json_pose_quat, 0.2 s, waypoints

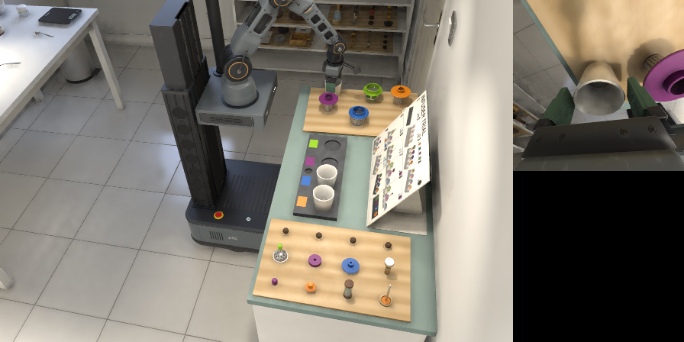R 429 173 73, 0 0 -100, -16 -99 0, 84. Base. Camera 541 -1440 1268, -20 65 -73, 97 22 -8
{"arm": {"position": [0.429, 0.173, 0.073], "rotation": [0.002, 0.997, -0.082, 0.000], "gripper": 0.084}, "base": [0.000, 0.000, 0.000]}

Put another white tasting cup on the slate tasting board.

{"arm": {"rotation": [0.002, 0.997, -0.078, 0.000], "gripper": 0.067}}
